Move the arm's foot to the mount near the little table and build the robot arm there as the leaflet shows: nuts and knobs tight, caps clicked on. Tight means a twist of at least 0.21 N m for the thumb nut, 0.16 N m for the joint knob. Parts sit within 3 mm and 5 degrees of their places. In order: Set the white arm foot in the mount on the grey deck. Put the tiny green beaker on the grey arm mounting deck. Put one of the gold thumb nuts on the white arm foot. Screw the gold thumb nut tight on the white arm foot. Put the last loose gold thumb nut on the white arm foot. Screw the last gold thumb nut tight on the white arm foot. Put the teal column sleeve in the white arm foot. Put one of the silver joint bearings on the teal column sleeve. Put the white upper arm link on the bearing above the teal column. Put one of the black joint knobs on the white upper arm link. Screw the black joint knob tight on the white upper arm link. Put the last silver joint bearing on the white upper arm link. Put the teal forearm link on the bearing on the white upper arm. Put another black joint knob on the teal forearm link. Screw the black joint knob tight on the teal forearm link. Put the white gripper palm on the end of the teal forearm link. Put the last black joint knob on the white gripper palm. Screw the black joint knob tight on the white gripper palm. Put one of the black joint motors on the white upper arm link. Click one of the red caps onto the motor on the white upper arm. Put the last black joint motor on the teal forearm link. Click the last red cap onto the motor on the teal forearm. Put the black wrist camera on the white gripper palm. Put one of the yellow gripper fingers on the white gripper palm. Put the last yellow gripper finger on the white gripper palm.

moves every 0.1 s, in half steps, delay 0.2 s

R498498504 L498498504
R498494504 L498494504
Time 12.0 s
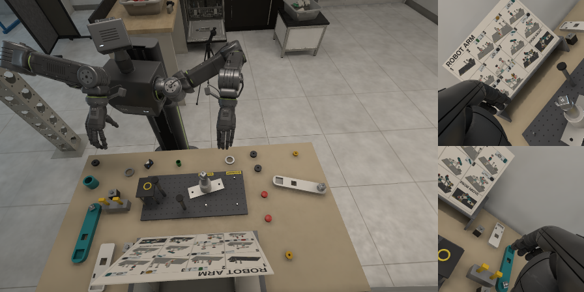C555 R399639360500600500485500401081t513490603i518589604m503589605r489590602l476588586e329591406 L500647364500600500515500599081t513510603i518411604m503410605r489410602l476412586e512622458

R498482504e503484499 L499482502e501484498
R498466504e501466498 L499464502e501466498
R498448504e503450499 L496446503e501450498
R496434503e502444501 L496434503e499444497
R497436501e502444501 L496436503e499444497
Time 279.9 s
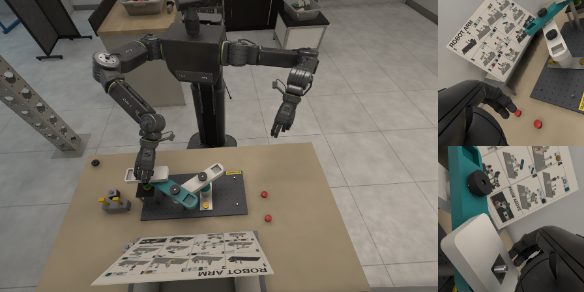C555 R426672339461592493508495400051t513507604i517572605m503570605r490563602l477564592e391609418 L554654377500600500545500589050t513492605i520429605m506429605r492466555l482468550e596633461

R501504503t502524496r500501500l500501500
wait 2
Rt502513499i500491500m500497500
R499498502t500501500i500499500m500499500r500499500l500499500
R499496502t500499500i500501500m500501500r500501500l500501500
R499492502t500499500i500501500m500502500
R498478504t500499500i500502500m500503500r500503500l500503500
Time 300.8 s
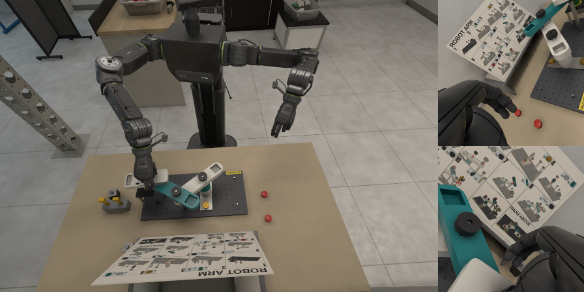C555 R435669331500600500504500400042t514513604i520566605m505567605r492534555l482532550e392611417 L554655376500600500545500589050t513492605i520429605m506429605r492466555l482468550e596633461

R459498555t501500500
R449498541m500498500
R453500511m499496500
R468500467m499495500
R494500443i498493500m500498500
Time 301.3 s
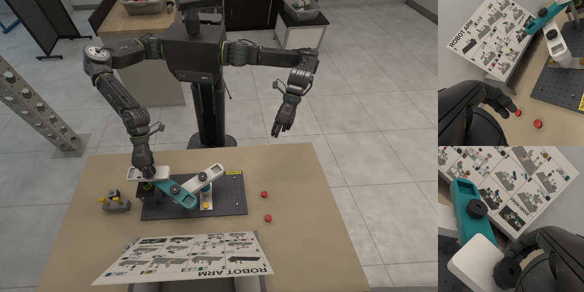C555 R428669344500600500505500400047t513511604i521572606m506569605r492534555l482532550e379605425 L554655376500600500545500589050t513492605i520429605m506429605r492466555l482468550e596633461

R520498441
R541500454i500499500m500501500
R553498465t502502500i500501500m500501500e563512470
R548498494t505504501
R530498537t507508501i500501500
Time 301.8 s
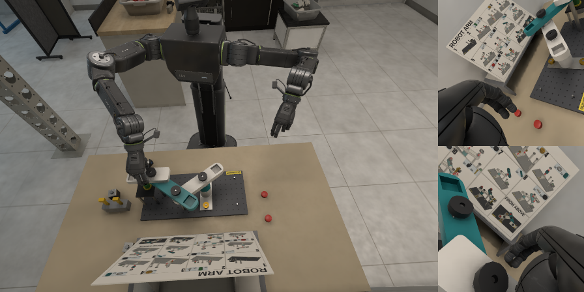C555 R429669334500600501504501400046t507507604i520566606m505566605r492534555l482532550e389610419 L554654376500600500545500589050t513492605i520429605m506429605r492466555l482468550e596633461

R502498564t505508500
R474498566t501502500
R456498553t499499500
R445500543e452484531
R452498513m500497500e474496515
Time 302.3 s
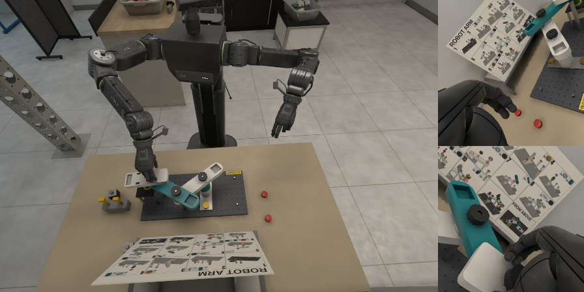C555 R433669340500600500505500400041t514514605i520567606m506569606r492534555l482532550e385606421 L554655376500600500545500589050t513492605i520429605m506429605r492466555l482468550e596633461

R471500469i499496500e510514490
R495498441i499492500
R520500441
R541500454i500499500
R551500464i500501500
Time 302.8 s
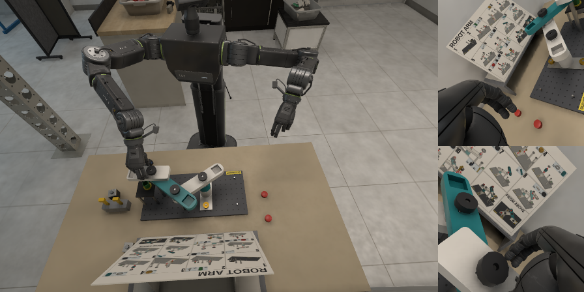C555 R426669338501600501504501400042t513512605i520566606m506566606r492534555l482532550e384608421 L554654377500600500545500589050t513492605i520429605m506429605r492466555l482468550e596633461

R549498492t505503500
R532498537t507508500
R504498565t505508500e464464526
R474498566t501502500
R456498553
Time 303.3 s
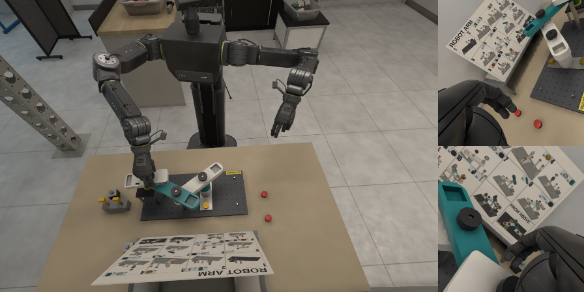C555 R434669334500600501505501400043t512511605i520566606m506566606r492534555l482532550e390609419 L554655376500600500545500589050t513492605i520429605m506429605r492466555l482468550e596633461

R445498543t499499500
R452500513t499499500m499497499
R469500468
R495500441i499493499
R522500441
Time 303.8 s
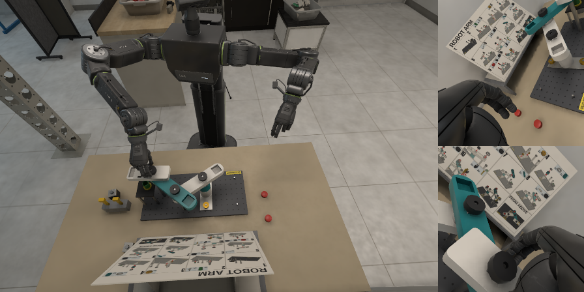C555 R427669344501600500505500400045t513513604i521572606m506568606r492534555l482532550e380605425 L554655376500600500545500589050t513492605i520429605m506429605r492466555l482468550e596633461

R541500454i500499500m500501500e560518468
R551498464i500501500e563512470
R547498493t505503500
R530498537t507507500
R505498564t505508500
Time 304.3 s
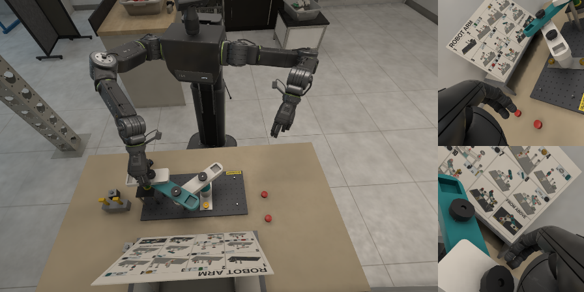C555 R430669333500600501504501400048t507506604i520566605m505567605r492534555l482532550e389609419 L554654376500600500545500589050t513492605i520429605m506429605r492466555l482468550e596633461

R476498567t501502500
R457498554
R445498543t499499500e452484531
R454500527502494501500t499499500m499496499
R476500512502484501500m499495499
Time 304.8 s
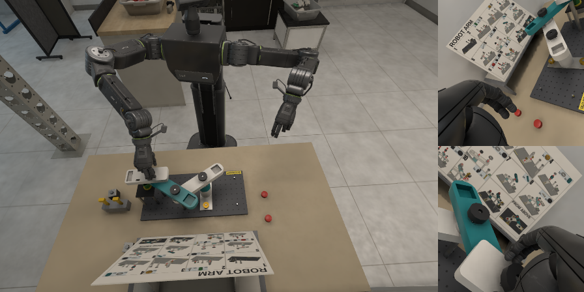C555 R432669342500600500505500400043t514513604i520566605m506570606r492534555l482532550e384605423 L554654377500600500545500589050t513492605i520429605m506429605r492466555l482468550e596633461

R498502499500474500500i499491500m500497500
R512502490500468500500i499489500m500500501
R518502487500466500500i499488500
R521504486500466500500i500489500m500501500
R519502490500472500500i500490500
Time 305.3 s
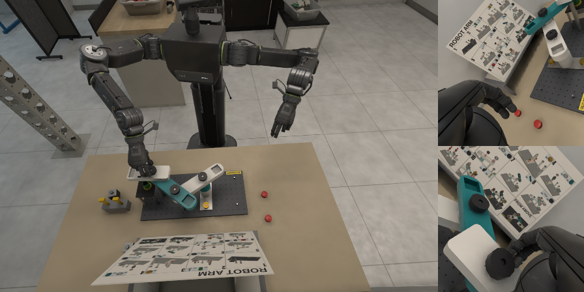C555 R427669343500600500516500401044t513512604i520572605m505566605r492534555l482532550e379605425 L554654376500600500545500589050t513492605i520429605m506429605r492466555l482468550e596633461

R512502495500482500500
Ri500496500
hold
Ri501501500
Ri501502500
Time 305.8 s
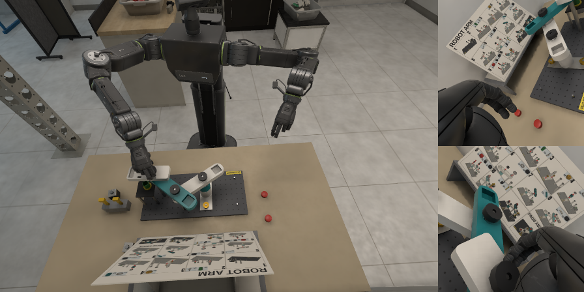C555 R430670341500600500533500406039t513512604i519561605m505567605r492534555l482532550e380610423 L554655377500600500545500589050t513492605i520429605m506429605r492466555l482468550e596633461

R499498502t500503500i500498500m500497500
Rt500508500i500499500m500492500
Rt500505500i499500500m500490500
Rt500499500i500501500m500495500
Rt500504499i500497499m500498499
Rt501515497i500492498m500494497r500500498l501501498
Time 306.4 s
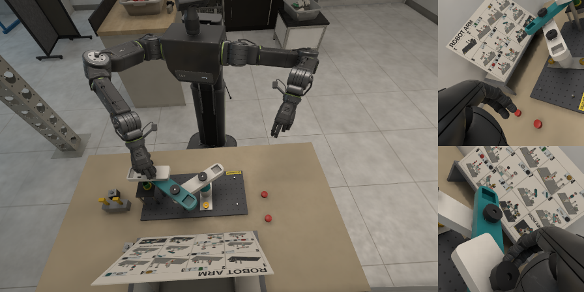C555 R430670341500600500534500406034t513515605i520561605m505561606r492534555l482532550e380610423 L554654377500600500545500589050t513492605i520429605m506429605r492466555l482468550e596633461

R498498504t501520496i499490498m500492497
R498498504500510500500i499492499r500500497
R496496503500522500500t501519496i499491499m500492498l501500498
R499498502500530500500i499491498m499491497r500500498
R499498502500534500500t502519495r500500498l500500498e521480495
R498498504500534500500t502520495m499490497r500500498l500500498
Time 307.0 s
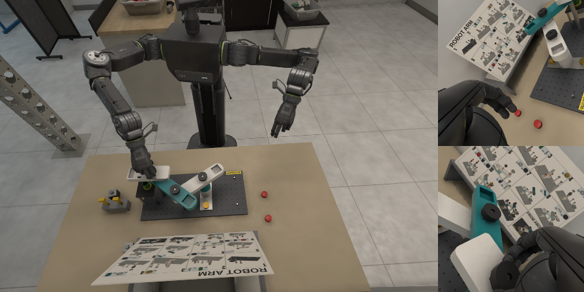C555 R430670341500600500529500404031t512517604i520559605m506561605r492534553l482533548e380609423 L554654377500600500545500589050t513492605i520429605m506429605r492466555l482468550e596633461

R496498503500534500500t503521495i498491498r500500498l500500498
R498498504498534499500r500500498
R496498503500534500500t503521494i499490497r500501498l500500498e526484493
R498498504500534500500t503522494i499489497m500489496
R498498504500534500500r500501498l500501499
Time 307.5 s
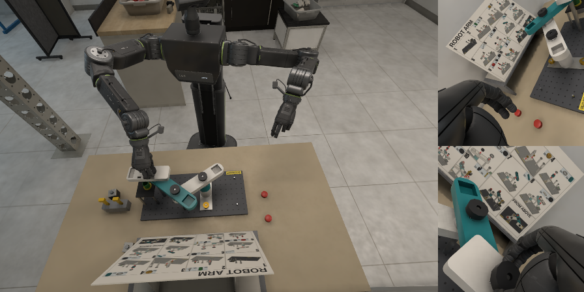C555 R430670341500600500505500400031t512517604i520560605m505561605r492534550l482533545e384605422 L554655376500600500545500589050t513492605i520429605m506429605r492466555l482468550e596633461

R498498504500534500500l500501499
R498498504499534502500
R498498504499534502500t503523493i498488497m500488496r500501499l500501499
R498498504499534502500t502524493
R498498504500534500500
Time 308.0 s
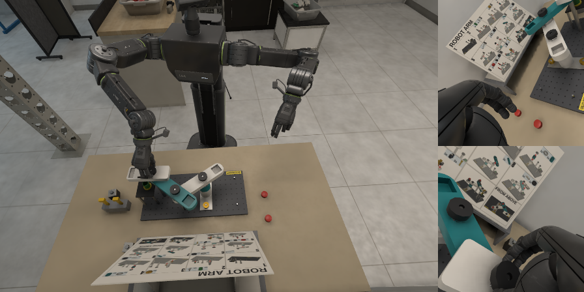C555 R430670341501600500480500402030t513517604i520559605m505561605r492535547l482534543e389603421 L554655376500600500545500589050t513492605i520429605m506429605r492466555l482468550e596633461

R498498504500534500500
R498498504500534500500
R498498504500534500500
R498498504500534500500
R498498504500534500500
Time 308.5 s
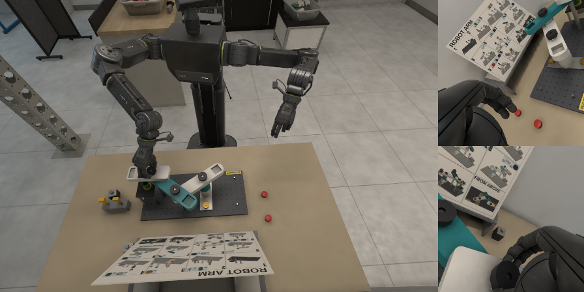C555 R430670341500600500456500410030t513518604i520559605m505561605r492536547l482535543e394602419 L554655376500600500545500589050t513492605i520429605m506429605r492466555l482468550e596633461

R498498504500534500500
R498498504500534500500
R497498505500534500500t504525493
R497498505499532502500
R497498505499524502500
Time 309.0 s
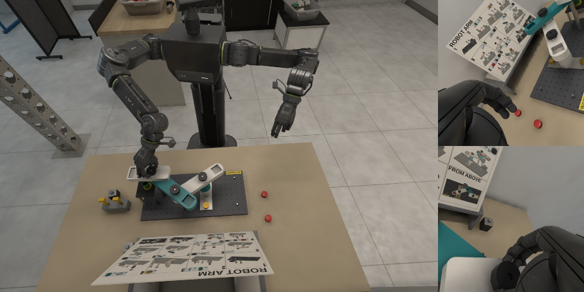C555 R430670341501600500436501424030t511518604i520559605m506561605r492536547l482535543e400604417 L554655376500600500545500589050t513492605i520429605m506429605r492466555l482468550e596633461

Rt507525493
R497498505500506500500
hold
hold
hold
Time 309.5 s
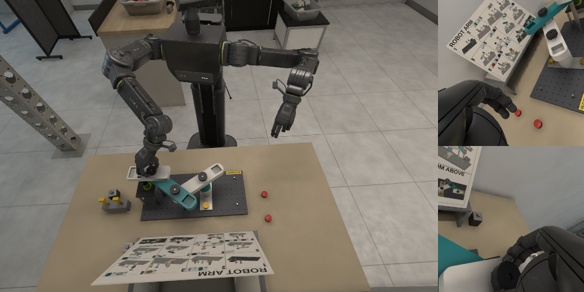C555 R430670341500600500425500434030t510518604i520559605m506561605r492536547l482535543e404605416 L554655376500600500545500589050t513492605i520429605m506429605r492466555l482468550e596633461

Rt504513497i499494499m499493498
Rt500499500i500499500m500499500
Ri500501500m500501500
Rt500499500i500502500m500501500
Rt500499500i500502500m500502500
Rt500498500i500502500m500503500
Rt501493500i499508500m500507500r500500502l500499503
Rt502494500i499507500m500505500r500499503
Rt502496500i499505500m499502500r500498506l501498505
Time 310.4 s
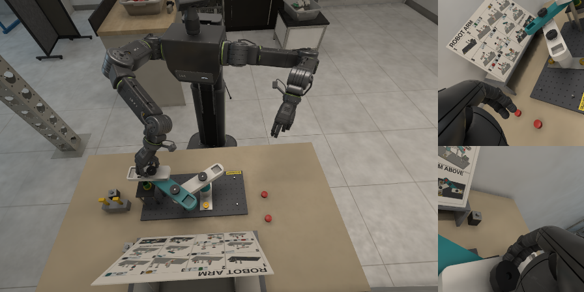C555 R430670341500600500424500435037t510514605i521563605m506565606r492536547l482535543e404605416 L554654377500600500545500589050t513492605i520429605m506429605r492466555l482468550e596633461

Rt501499500i500501500r500499505l500500503
R499498502500492500500l500500503
R499498502500478500500r500500502
R498498504500464500500r500500502l501499502
R498498504500458500500
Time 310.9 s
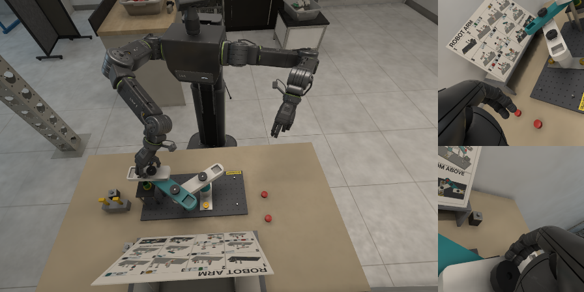C555 R430670341500600500427500431047t512509605i520569605m505569606r492534554l482534548e403605416 L554655376500600500545500589050t513492605i520429605m506429605r492466555l482468550e596633461

R496498503498454499500
R498498504498454499500
R498498504498454499500e454512510
R498498504500456500500
R498498504501456498500
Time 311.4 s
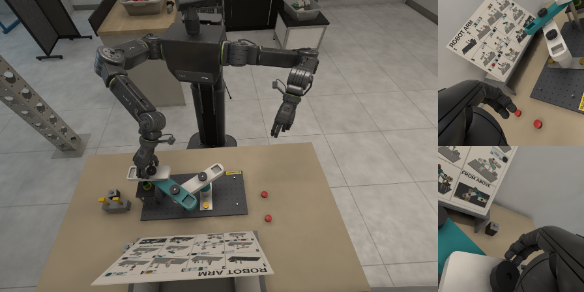C555 R430670341500600500450500413047t512509605i520569605m505569606r492534555l482533550e396604418 L554654377500600500545500589050t513492605i520429605m506429605r492466555l482468550e596633461

R499498502501454498500
R499498502500454500500
R498498504498454499500
R496500503498456499500
R496500503500456500500e475510509
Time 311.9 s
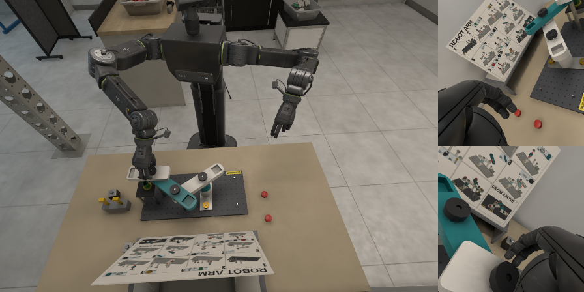C555 R430669341500600500482500402047t512509605i520569605m505569606r492534555l482533550e388606420 L554654377500600500545500589050t513492605i520429605m506429605r492466555l482468550e596633461

R496498503500456500500
R499498502500454500500
R499498502499454497500
R498498504499454497500
R496498503498464499500
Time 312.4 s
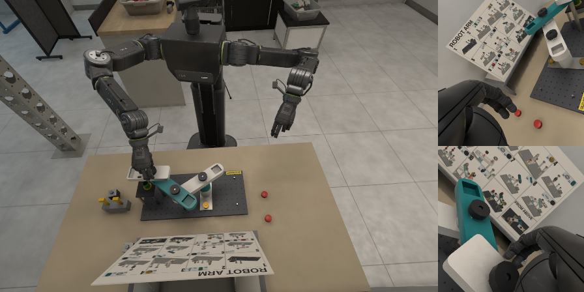C555 R430670341499600500515500401047t512509605i520569605m505569606r492534555l482533550e382609422 L554654377500600500545500589050t513492605i520429605m506429605r492466555l482468550e596633461

R498498504498478499500
R498500504500490500500
hold
hold
hold
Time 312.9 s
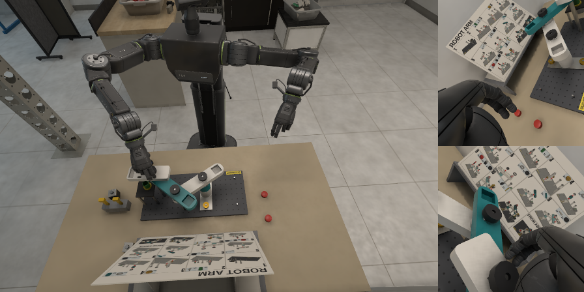C555 R430670341500600500534500406047t512509605i520569605m505569606r492534555l482533550e379612423 L554654377500600500545500589050t513492605i520429605m506429605r492466555l482468550e596633461

Rt500503500i500497500m500497500
Rt500509500i500492500m500491500
Rt500512500i500488500m500488500
Rt501502500i500499500m500498500
Rt501509498i499497499m500497498r500500499l500500499
Rt502519495i499494498m500493496r500500497l500500498
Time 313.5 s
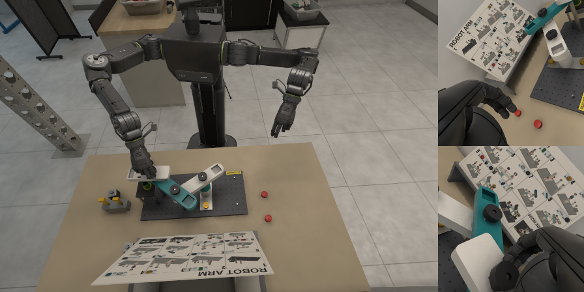C555 R430670341500600500534500406033t512515605i520561606m505561606r492534555l482533550e379612423 L554654377500600500545500589050t513492605i520429605m506429605r492466555l482468550e596633461

Rt502525493i499489497m500489496
Rt502523494l501500498
R499498502500502500500t502524493i499487497m500486496r500500498l501500498
R499498502500512500500r500500498
R498498504500522500500r500500498l500500498e513482498
R498498504500530500500i498489498r500500498l500500498
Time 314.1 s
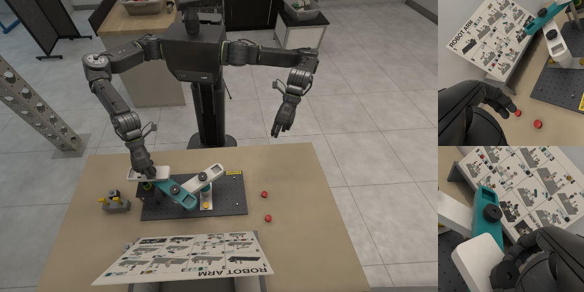C555 R430670341500600500533500406030t513517604i520560605m505561605r492534552l483533547e379613423 L554654376500600500545500589050t513492605i520429605m506429605r492466555l482468550e596633461

R498498504500532500500
R496498503500534500500t504525492r499500498l500501498
R496498503500534500500
R496498503500536500500t508525492i498490497r500501499
R496498503500534500500
